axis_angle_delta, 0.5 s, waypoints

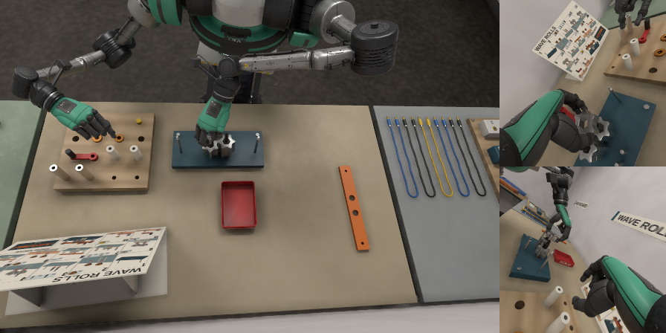R 447 -313 170, 17 48 -86, 29 81 51, 19, tips 15 23 124, 15 71 126, 6 43 74, -10 40 66, -22 39 60. L 388 -32 155, 0 2 -100, -93 36 0, 40, tips 16 -19 124, 24 -75 126, 7 -73 125, -10 -43 56, -22 -42 51. Base. Camera 817 74 924, -41 3 -91, -13 99 9

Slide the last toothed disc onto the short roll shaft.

right position: 0.0 0.0 0.0; gripper: 1.9; thumb: -0.1 -0.1 0.0; index: -0.1 0.0 0.0; middle: 0.0 0.0 0.0; ring: 0.0 0.0 -0.1; little: 0.1 0.0 0.0
left position: 0.1 -0.1 -1.4; rotation: -0.48 0.08 -0.87 1.1; gripper: 2.5; thumb: 0.2 -2.2 -0.5; index: -0.1 1.2 -0.2; middle: 0.0 1.0 -0.3; ring: 0.0 0.0 0.0; little: 0.1 0.1 0.1
base: 0.0 0.0 0.0
